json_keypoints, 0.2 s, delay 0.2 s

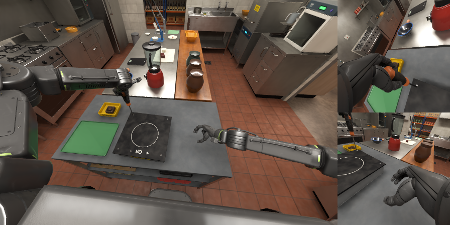R 417 -117 172, -10 51 -85, 98 21 1, 44, tips 13 11 105, 20 68 105, 6 68 105, -8 34 55, -18 33 50. L 585 307 258, -1 -2 -100, -63 -78 2, 25, tips 12 -20 104, 20 -57 106, 5 -58 106, -9 -36 47, -18 -35 43. Base. Head 6 51. Camera 130 8 723, 62 6 -78, 10 -99 0
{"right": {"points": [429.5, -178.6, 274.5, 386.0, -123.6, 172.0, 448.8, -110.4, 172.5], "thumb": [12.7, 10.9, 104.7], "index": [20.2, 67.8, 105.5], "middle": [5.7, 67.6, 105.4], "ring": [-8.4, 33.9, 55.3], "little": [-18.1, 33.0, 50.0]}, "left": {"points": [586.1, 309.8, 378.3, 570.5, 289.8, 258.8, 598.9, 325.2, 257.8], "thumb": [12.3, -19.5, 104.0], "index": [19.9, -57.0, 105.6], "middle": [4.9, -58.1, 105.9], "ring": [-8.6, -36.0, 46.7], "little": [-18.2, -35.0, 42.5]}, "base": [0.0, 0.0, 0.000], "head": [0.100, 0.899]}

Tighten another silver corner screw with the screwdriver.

{"right": {"points": [429.5, -179.8, 274.5, 386.0, -124.6, 172.1, 448.7, -111.4, 172.6], "thumb": [12.9, 11.0, 104.8], "ring": [-8.5, 33.9, 54.5], "little": [-17.9, 33.0, 50.1]}, "left": {"points": [588.5, 307.4, 382.0, 589.6, 292.1, 262.1, 587.1, 322.3, 262.0], "thumb": [14.2, -38.6, 98.1], "index": [19.3, -47.8, 103.1], "middle": [5.1, -46.8, 101.7], "ring": [-8.7, -36.1, 46.5], "little": [-17.9, -34.9, 42.5]}, "base": [0.0, 0.2, 0.000]}
